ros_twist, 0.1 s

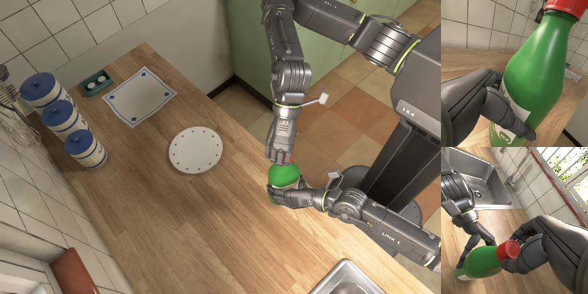R 467 -190 262, 0 0 -100, 83 56 0, 31, tips 12 17 105, 18 61 106, 3 59 106, -10 57 102, -24 58 92. L 467 -183 109, -27 -80 -53, -94 33 -2, 81, tips 12 8 104, 17 -89 103, 3 -87 107, -11 -86 103, -23 -86 87. Camera 779 56 964, -25 -46 -85, -76 64 -12

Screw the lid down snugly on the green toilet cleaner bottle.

right_twist: {linear: {x: -0.001, y: -0.004, z: -0.001}, angular: {x: 0.04, y: -0.05, z: -1.38}}
right_gripper: {position: 0.014}
right_thumb: {thumb_x: 0.015, thumb_y: 0.119, thumb_z: -0.040}
right_index: {index_x: 0.000, index_y: -0.058, index_z: -0.022}
right_middle: {middle_x: 0.000, middle_y: -0.030, middle_z: -0.008}
right_ring: {ring_x: 0.000, ring_y: 0.000, ring_z: 0.000}
right_little: {little_x: 0.000, little_y: 0.000, little_z: 0.000}
left_twist: {linear: {x: 0.000, y: 0.000, z: 0.000}, angular: {x: 0.00, y: 0.00, z: 0.00}}
left_gripper: {position: 0.069}
left_thumb: {thumb_x: 0.000, thumb_y: 0.000, thumb_z: 0.000}
left_index: {index_x: 0.000, index_y: 0.000, index_z: 0.000}
left_middle: {middle_x: 0.000, middle_y: 0.000, middle_z: 0.000}
left_ring: {ring_x: 0.000, ring_y: 0.000, ring_z: 0.000}
left_little: {little_x: 0.000, little_y: 0.000, little_z: 0.000}
